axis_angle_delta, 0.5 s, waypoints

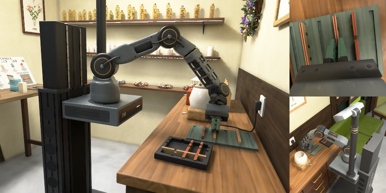R 566 34 857, 1 -67 -74, -100 -1 0, 7. Base. Camera 558 -862 1156, -32 93 -20, 94 34 3

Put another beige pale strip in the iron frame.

position: -0.4 -0.8 4.3; rotation: 0.57 0.23 0.79 8.2; gripper: 0.0
